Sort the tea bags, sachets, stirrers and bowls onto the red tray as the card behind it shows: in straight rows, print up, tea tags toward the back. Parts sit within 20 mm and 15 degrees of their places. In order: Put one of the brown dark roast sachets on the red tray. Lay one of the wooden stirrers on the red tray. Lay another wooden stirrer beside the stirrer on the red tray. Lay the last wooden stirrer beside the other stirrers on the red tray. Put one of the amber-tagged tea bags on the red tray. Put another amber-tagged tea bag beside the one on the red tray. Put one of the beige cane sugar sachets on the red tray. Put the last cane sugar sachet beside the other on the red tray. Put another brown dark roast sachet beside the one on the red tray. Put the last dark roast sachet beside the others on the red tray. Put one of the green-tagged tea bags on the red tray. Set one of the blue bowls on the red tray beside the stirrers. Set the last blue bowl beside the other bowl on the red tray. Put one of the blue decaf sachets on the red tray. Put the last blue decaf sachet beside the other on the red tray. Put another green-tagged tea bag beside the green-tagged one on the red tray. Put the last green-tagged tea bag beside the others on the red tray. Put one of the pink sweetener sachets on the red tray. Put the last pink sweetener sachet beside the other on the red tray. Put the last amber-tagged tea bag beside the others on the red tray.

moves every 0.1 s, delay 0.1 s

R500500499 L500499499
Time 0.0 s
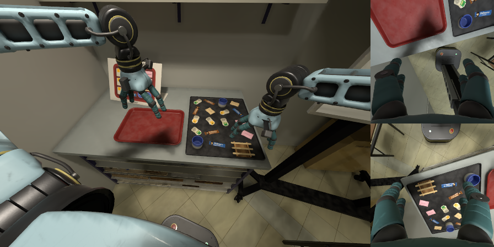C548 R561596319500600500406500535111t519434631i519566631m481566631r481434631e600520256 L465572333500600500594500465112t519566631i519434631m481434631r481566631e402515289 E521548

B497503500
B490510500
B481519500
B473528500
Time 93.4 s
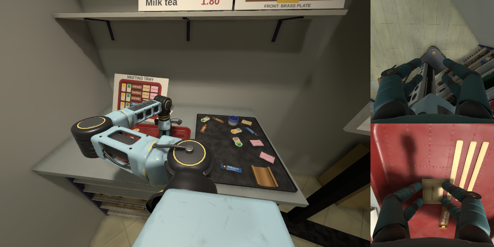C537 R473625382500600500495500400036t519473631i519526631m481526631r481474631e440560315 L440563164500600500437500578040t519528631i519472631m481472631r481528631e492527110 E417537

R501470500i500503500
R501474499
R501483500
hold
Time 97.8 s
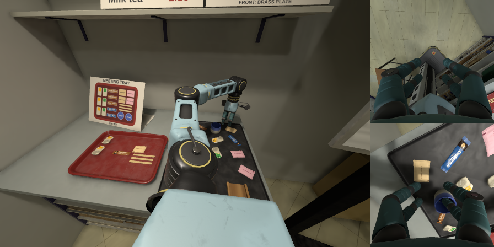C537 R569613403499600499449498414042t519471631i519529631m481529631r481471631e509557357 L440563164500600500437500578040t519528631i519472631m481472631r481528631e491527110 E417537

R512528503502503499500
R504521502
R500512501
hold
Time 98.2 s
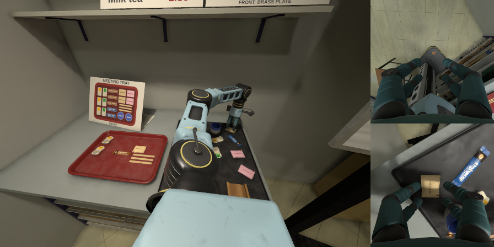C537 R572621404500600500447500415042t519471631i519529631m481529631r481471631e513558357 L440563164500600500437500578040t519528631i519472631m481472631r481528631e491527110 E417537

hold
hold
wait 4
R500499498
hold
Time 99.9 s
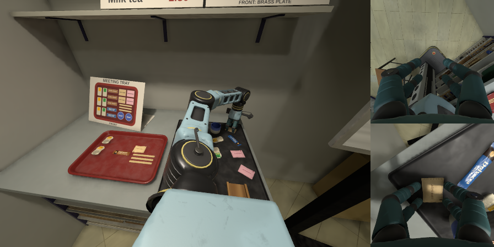C537 R573626405500600500444500417042t519471631i519529631m481529631r481471631e515559356 L440563164500600500437500578040t519528631i519472631m481472631r481528631e491527110 E417537

hold
hold
Rt500504500i500495500m500495500r500505500
hold
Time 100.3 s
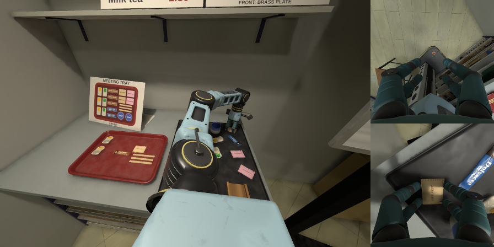C537 R573626405500600500444500417039t519472631i519528631m481527631r481473631e515559356 L440563164500600500437500578040t519528631i519472631m481472631r481528631e491527110 E417537

R500500499500500500500t500504500i500495500m500495500r500505500
Rt500504500i500495500m500500499r500505500
Rt500504500i500495500m500501500r500505500
Rt500504500i500495500r500505500
Rt500504500i500494500r500505500
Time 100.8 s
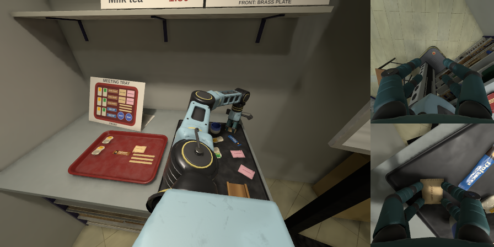C537 R573626405500600500444500417028t519478631i519523631m481526631r481478631e515559357 L440563164500600500437500578040t519528631i519472631m481472631r481528631e491527111 E417537

R500501500t500504500r500506500
Rt500499500i500494500
Rt500499500i500494500r500506500
Ri500493499r500506499
Rt500502500i500496499m500498500r500504499
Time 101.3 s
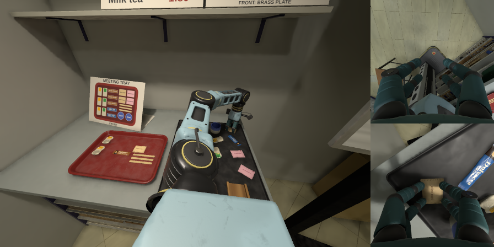C537 R573625405500600500444500417026t519478631i519520632m481527631r481480632e515559357 L440563164500600500437500578040t519528631i519472631m481472631r481528631e491527111 E417537

Rt500505499i500491497m500492499r500509497
hold
R500501500
R500498500
R500494500
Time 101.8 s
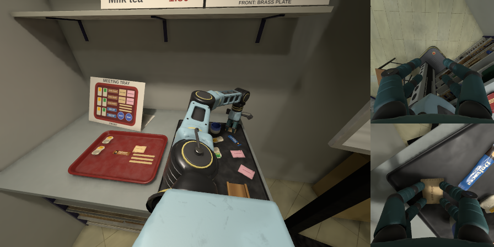C537 R573625405500600500444500417026t519479631i519521632m481523631r481480632e515559357 L440563164500600500437500578040t519528631i519472631m481472631r481528631e491527111 E417537

R500487499
R500481499
R500476499
R500475499
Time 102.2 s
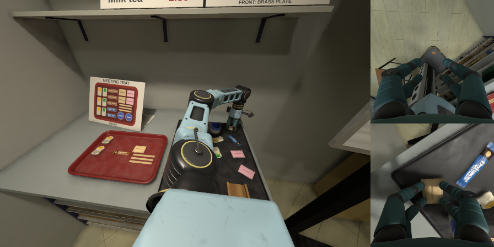C537 R573620405500600500444500417026t519479631i519521632m481523631r481480632e514559356 L440563164500600499437500578040t519528631i519472631m481472631r481528631e491527110 E417537

R499481499
hold
hold
hold
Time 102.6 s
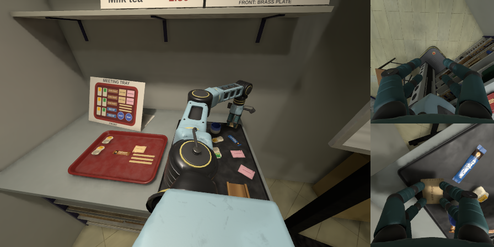C537 R573615405500600500444500417026t519479631i519521632m481523631r481480632e513558357 L440563164500600499437500578040t519528631i519472631m481472631r481528631e491527110 E417537

hold
R496489498
R489480497
R470477494500498500500
R450481489500496500500e443493502
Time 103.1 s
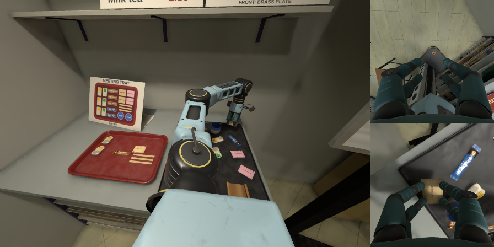C537 R567610404500600500445500416026t519479631i519521632m481523631r481480632e508557357 L440563164499600499437500578040t519528631i519472631m481472631r481528631e491527110 E417537

R435487486500495500500e431493498
R427493484499494500500e427496491
R425498484499494501500e428495483
R425500483498493501500e433495478
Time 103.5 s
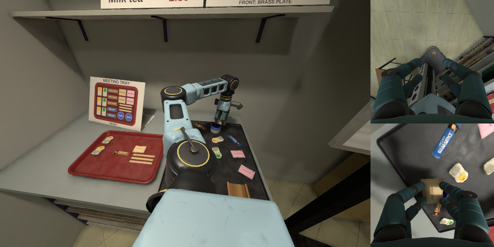C537 R543607399500600501451501413026t519479631i519521632m481523631r481480632e484554354 L440563164500600499437500578040t519528631i519472631m481472631r481528631e491527110 E417537

R426500483498492501500e437498473
R426499484498492500500e442498469
R426500484499492500500e445498464
R425500484499492501500e449498460
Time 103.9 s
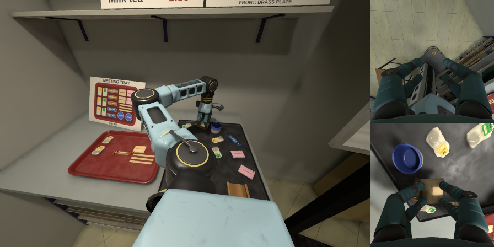C537 R521607394501600501458501409026t519479631i519521632m481523631r481480632e463553344 L440563164500600499437500578040t519528631i519472631m481472631r481528631e491527111 E417537

R426500484499492501500e454499458
R426500484499492501500e458501455
R426500484499492501500
R426500484499492501500
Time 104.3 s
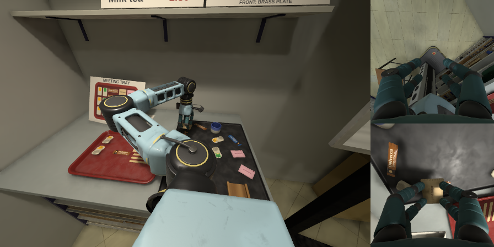C537 R492607388500600501468501405026t519479631i519521632m481523631r481480632e448553329 L440563164500600499437500578040t519528631i519472631m481472631r481528631e492526111 E417537

R426499484499492501500
R426499484499492501500
R426500484499492501500
R427502484499492501500
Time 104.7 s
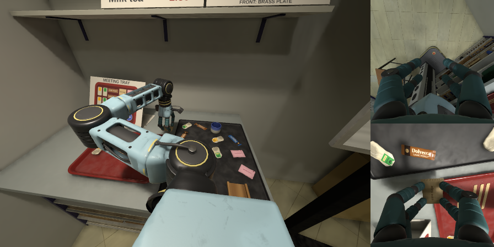C537 R466607383500600500477500403026t519479631i519521632m481523631r481480632e439554313 L440563164500600499437500578040t519528631i519472631m481472631r481528631e492527111 E417537

R430507485500493500500
R436514486500494500500
R448523489500495501500
R462531492500496501500
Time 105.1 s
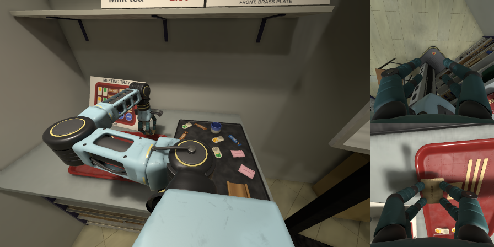C537 R446612378501600500484500401026t519479631i519521632m481523631r481480632e436556303 L440563164500600500437500578040t519528631i519472631m481472631r481528631e492527111 E417537

R478534495500497501500
R490532498500498501500
R497525499
R500518500
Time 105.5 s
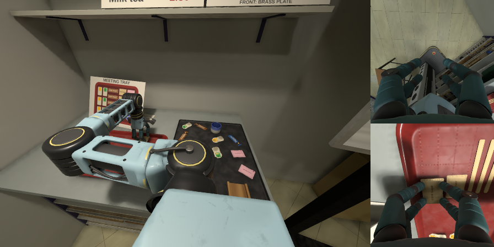C537 R441622377501600500486500401026t519479631i519521632m481523631r481480632e436561302 L440563164500600500437500578040t519528631i519472631m481472631r481528631e492527111 E417537

R501511500
R501506500i500491497m500497499
Rt500502499i500494498m500498499r500505498
Rt500498500i500500499m500501500r500498499
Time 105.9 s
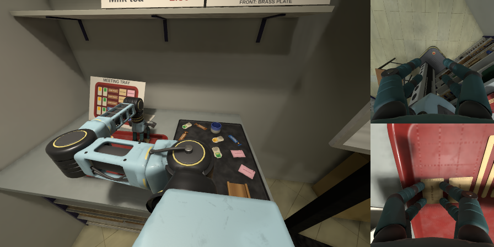C537 R441625377500600500486500401026t519479631i519521632m481523631r481481632e436562302 L440563164500600500437500578040t519528631i519472631m481472631r481528631e492527111 E417537

Rt500496500i500504499m500503500r500494499
Rt500495500i500505499r500493499
Ri500506500m500503500r500494500
Ri500503500r500497500
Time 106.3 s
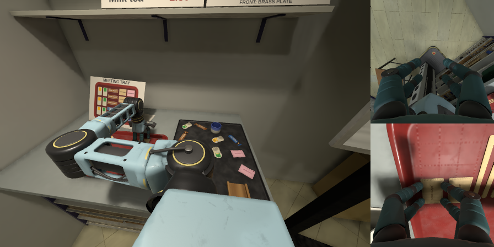C537 R441625377500600500486500401035t519474631i519526631m481525631r481474631e436562302 L440563164500600500437500578040t519528631i519472631m481472631r481528631e492527111 E417537

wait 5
R502500500
hold
hold
hold
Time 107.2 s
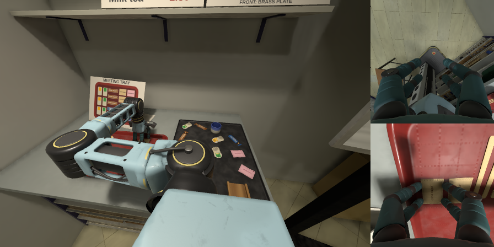C537 R442625377500600500486500401036t519474631i519526631m481526631r481474631e436562302 L440563164500600500437500578040t519528631i519472631m481472631r481528631e492527111 E417537

R503488501t500505500i500495500m500496500r500504500
R508477502500503500500
R522472504500516500500i500496500m500496500r500504500
R537475506500531500500t500502499i500495499m500495499r500504499
R546483508500541500500t500499500i500499500m500500501r500499500
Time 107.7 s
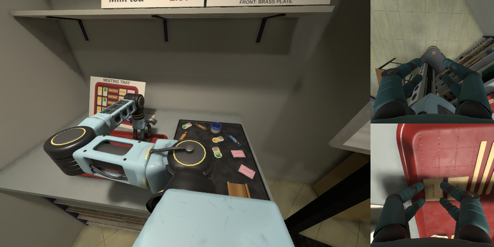C537 R448617379500600500471500404027t519478631i519521631m481522631r481478631e436559303 L440563164500600500437500578040t519528631i519472631m481472631r481528631e492527111 E417537

R548490509500546500500t500503499i500495499m500495499r500504499
R546496509499547500500t500500501i500501501m500501501r500500501
R544498508499548500500
R543499508500548500500
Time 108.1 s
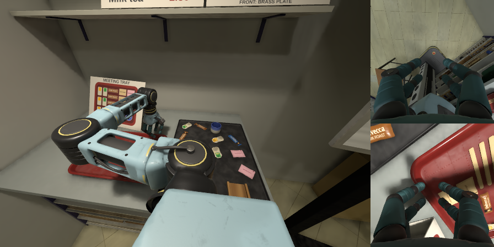C537 R463615382500600500425500434025t519479631i519520631m481521631r481479631e438557310 L440563164500600500437500578040t519528631i519472631m481472631r481528631e492527111 E417537

R543499507500548500500i500502500m500501500
R544500507500547500500
R545500507500547500500
R546501508500547499500
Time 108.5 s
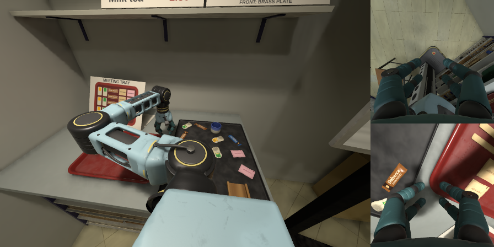C537 R478615385499600500401499486027t519478631i519522631m481521631r481478631e441557318 L440563164500600500437500578040t519528631i519472631m481472631r481528631e492527111 E417537

R547503509500546499500
R547507508500540499500
R543511507500532500500
R530514505500520500500
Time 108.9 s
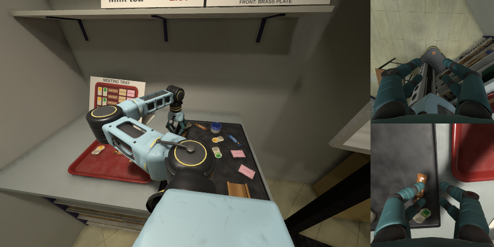C537 R494617388500600499406500534027t519478631i519522631m481521631r481478631e447558328 L440563164500600500437500578040t519528631i519472631m481472631r481528631e492527111 E417537

R516514502
R506510501
R502505499
hold
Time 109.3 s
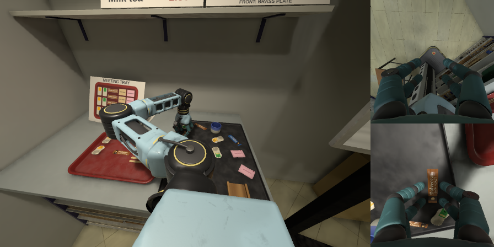C537 R497621388500600499409500542027t519478631i519522631m481521631r481478631e449559331 L440563164500600500437500578040t519528631i519472631m481472631r481528631e491527111 E417537

hold
hold
hold
R499506500
R499512499
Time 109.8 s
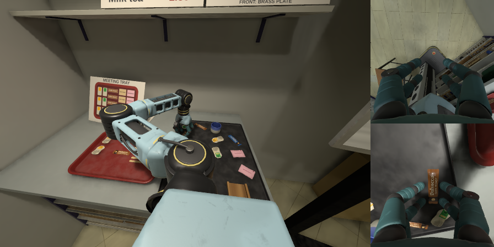C537 R497622388500600499409500542027t519478631i519522631m481521631r481478631e449560331 L440563164500600500437500578040t519528631i519472631m481472631r481528631e491527111 E417537

R499513499
R499510499
hold
hold
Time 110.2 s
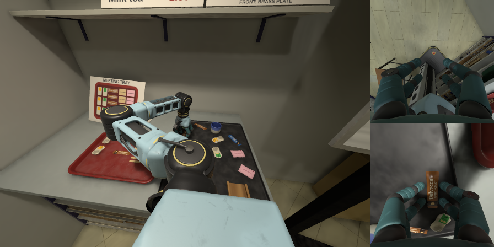C537 R497625388500600499409500542027t519478631i519522631m481521631r481478631e449561330 L440563164500600500437500578040t519528631i519472631m481472631r481528631e492527111 E417537

hold
Rt500506500i500495500m500495500r500505500
hold
Ri500495500m500495500r500505500
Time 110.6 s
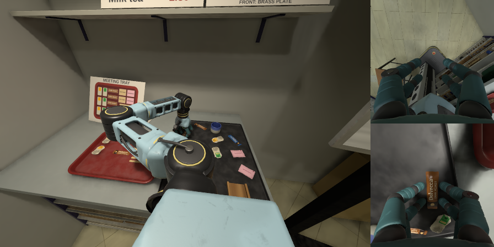C537 R497625388500600499409500542022t519481632i519519631m481519631r481481631e449561331 L440563164500600500437500578040t519528631i519472631m481472631r481528631e491527111 E417537

Rt500506500i500495500m500495500r500505500
Rt500506500i500495500m500495500r500505500
Rt500507499i500495500m500495500r500505500
Rt500503498i500498499m500498499r500502499
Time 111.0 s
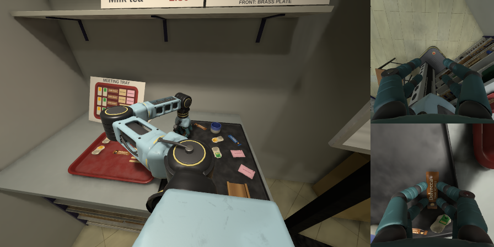C537 R497625388500600499409500542012t519486632i519514631m481514631r481485632e449561331 L440563164500600500437500578040t519528631i519472631m481472631r481528631e491527111 E417537

Rt500506497i500492497m500492497r500508497
R501501500t500508497i500489496m500489496r500512496
R501498500r500511496
R501494500e500502500
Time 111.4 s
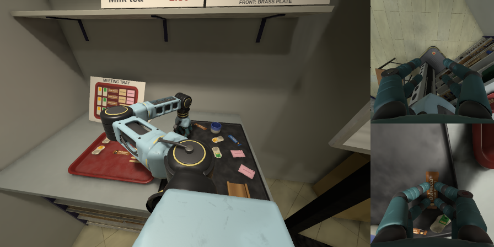C537 R497625388500600500409500542005t519489630i519511630m481511630r481489630e449561331 L440563164500600500437500578040t519528631i519472631m481472631r481528631e491527111 E417537

R501487500
R501481499
R501476499
R501475499
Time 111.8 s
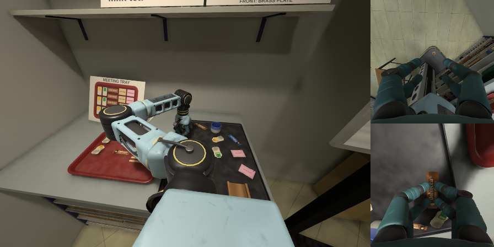C537 R497618388500600500409500542005t519490630i519511630m481511630r481490630e448559330 L440562164500600500437500577040t519528631i519472631m481472631r481528631e492526111 E417537

R501482499
hold
R501497500
hold
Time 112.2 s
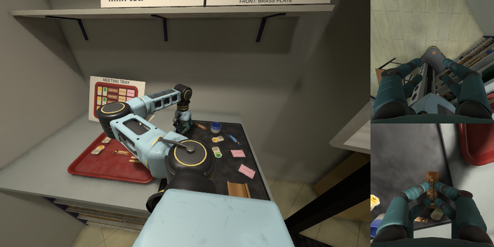C537 R497615388500600499409500542005t519490630i519511630m481511630r481490630e448558330 L440562164500600500437500578040t519528631i519472631m481472631r481528631e492526111 E417537

hold
hold
R489499497
R476499493501498500500
R457499489501486500500
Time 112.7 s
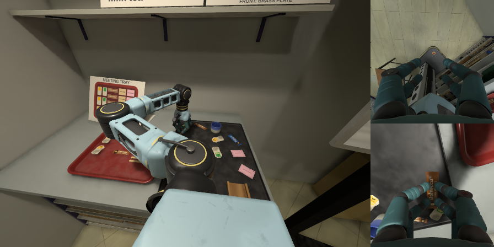C537 R494615387500600500409500542005t519490630i519511630m481511630r481490630e446557327 L440562164500600499437500578040t519528631i519472631m481472631r481528631e491526111 E417537

R444499486500472500500
R438499484499461500500
R438499484499455500500
R441499485500453501500
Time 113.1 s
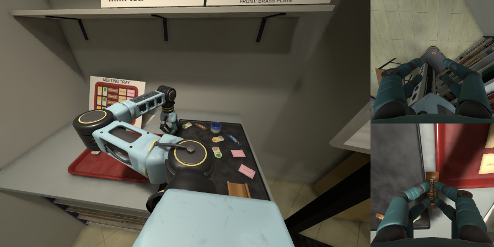C537 R474615382501600500400501503005t519490630i519511630m481511630r481490630e440557314 L440562164500600499437500578040t519528631i519472631m481472631r481528631e492526111 E417537

R443499486500453501500
R445499486500453501500
R446499486499454500500
R446499486499454500500
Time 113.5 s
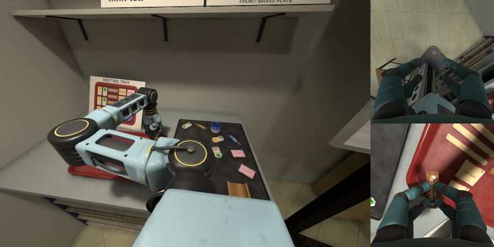C537 R454614378501600500414501449005t519490630i519511630m481511630r481490630e436557303 L440562164500600499437500578040t519528631i519472631m481472631r481528631e492526111 E417537

R445500486500454501500
R444501486500454501500
R443503486500455501500
R447506487500459501500
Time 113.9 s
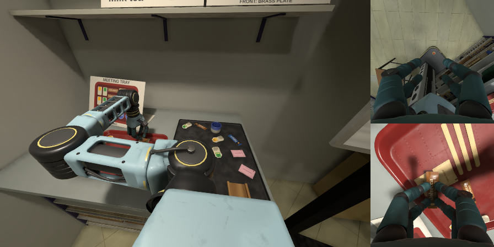C537 R432615372501600500459500409005t519490630i519511630m481511630r481490630e435557297 L440562164500600500437500578040t519528631i519472631m481472631r481528631e492526111 E417537

R452511488500466501500
R465517491500476501500
R477521494500484501500
R489520497
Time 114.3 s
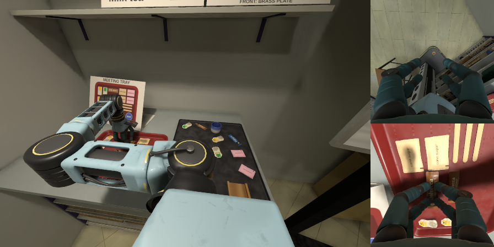C537 R420621369501600500487500401005t519490630i519511630m481511630r481490630e435559294 L440562164500600500437500578040t519528631i519472631m481472631r481528631e492526111 E417537

R496516499
R500510500
R501506501
Rt500502499i500496498m500496498r500504498
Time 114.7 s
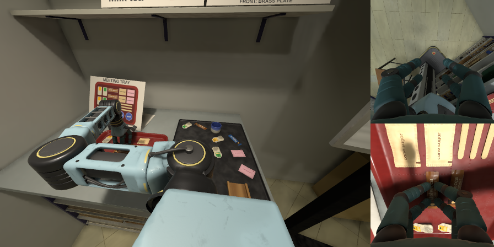C537 R420625369500600500488500401005t519490630i519511630m481511630r481490630e435561295 L440562164500600500437500578040t519528631i519472631m481472631r481528631e492527111 E417537

Rt500496500i500503500m500503500r500497500
Rt500492501i500507501m500507501r500492501
Rt500491501i500508501m500508501r500491501
hold
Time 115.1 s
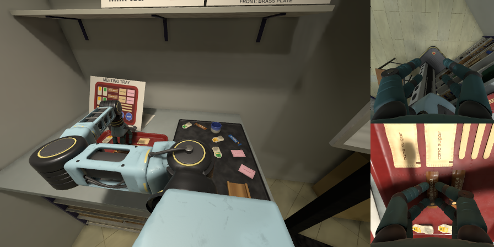C537 R420625369500600500488500401018t519482631i519517631m481517631r481483631e435562295 L440562164500600500437500578040t519528631i519472631m481472631r481528631e492526111 E417537

Rt500497500
Rr500499500
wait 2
R503488500t500498500i500502500m500503500r500498500
R509477503
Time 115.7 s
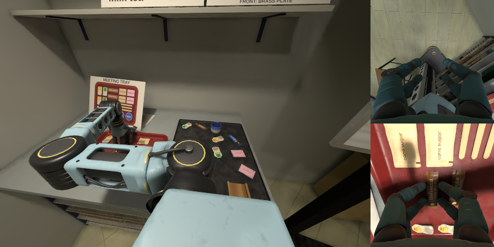C537 R420625369500600500488500401022t519480631i519519631m481519631r481481631e435561295 L440562164500600500437500578040t519528631i519472631m481472631r481528631e492526111 E417537

R527471510500503500500i500502500m500502500
R546474518500506500500
R562482524500509500500
R569491527500511500500
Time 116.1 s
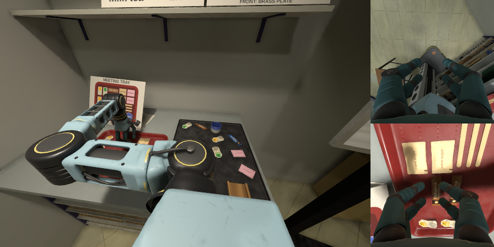C537 R430616373499600500484500401026t519479631i519521631m481521631r481479631e435557298 L440562164500600500437500578040t519528631i519472631m481472631r481528631e492527111 E417537

R572496528499512499500
R573499528499513499500
R573500529500513499500
R573500528501514499500e516504544
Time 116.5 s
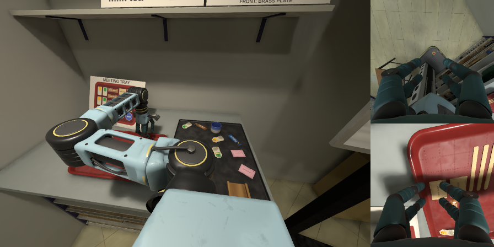C537 R454614383499600499470499405026t519479631i519521631m481521631r481479631e438556311 L440562164500600500437500578040t519528631i519472631m481472631r481528631e492527111 E417537

R573500528501514499500e519505545
R573499528500514499500e525504547
R573499528500514500500
R573500528501513500500
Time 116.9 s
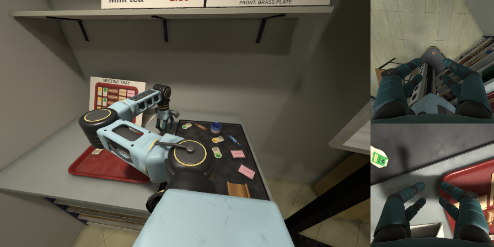C537 R481615394500600499453499412026t519479631i519521631m481521631r481479631e446558327 L440563164500600500437500578040t519528631i519472631m481472631r481528631e492527110 E417537

R573500528501513499500
R572500528501512499500
R570501527501512499500
R567503526501510500500
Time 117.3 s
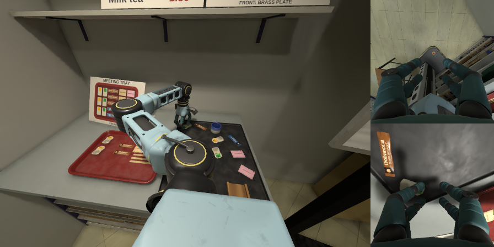C537 R506616404500600499440499420026t519479631i519521631m481521631r481479631e461558343 L440563164500600500437500578040t519528631i519472631m481472631r481528631e491527110 E417537

R558506522501508500500
R547510518501506500500
R530513511
R515514505
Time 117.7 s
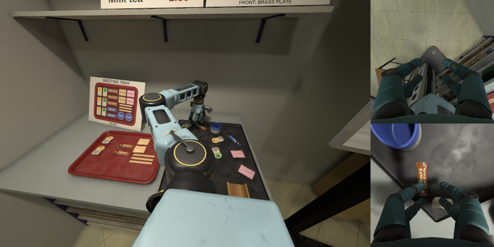C537 R523619411499600499434498425026t519479631i519521631m481521631r481479631e476559352 L440563164500600500437500578040t519528631i519472631m481472631r481528631e491527110 E417537

R505510502
hold
hold
hold
